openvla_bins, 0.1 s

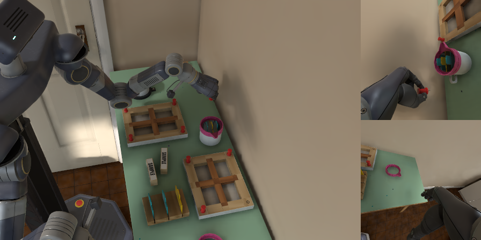R -178 395 964, -6 54 84, 91 38 -18, 96, tips 15 -12 123, 21 106 124, 4 106 125, -13 107 122, -28 104 102. L 128 -98 1466, 31 23 92, -82 -42 38, 1, tips 15 -35 124, 16 -58 126, 7 -45 63, -10 -42 56, -22 -41 51. Base. Camera 1163, 2 -68 -73

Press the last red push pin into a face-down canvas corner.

128 128 128 128 128 128 255 128 128 128 128 128 128 128 128 128 128 128 128 128 128 128 134 142 115 128 132 132 0 128 128 128 128 128 128 128 128 128 128 128 128 128 128 128 128 128 128
